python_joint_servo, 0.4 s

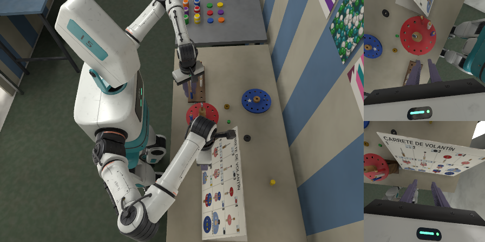R joints 134 55 -112 114 -62 94 60, 379 -249 315, 0 0 -100, -8 -100 0, 48. L joints 120 37 -105 123 112 -80 16, 342 119 240, 0 -1 -100, -91 -42 0, 25. Torso joints 371. Base. Camera 358 -588 1226, -5 49 -87, 100 -4 -8
right.servo_j([2.331, 0.962, -1.950, 1.995, -1.089, 1.643, 1.046])
right.gripper.move(0.048)
left.servo_j([2.086, 0.646, -1.827, 2.146, 1.953, -1.404, 0.276])
left.gripper.move(0.025)
torso.move(0.371)
base.move(0.000, 0.000, 0.000)

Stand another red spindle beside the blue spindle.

right.servo_j([2.331, 0.961, -1.951, 1.995, -1.089, 1.643, 1.047])
left.servo_j([2.066, 0.966, -1.956, 2.251, 1.802, -1.426, 0.075])
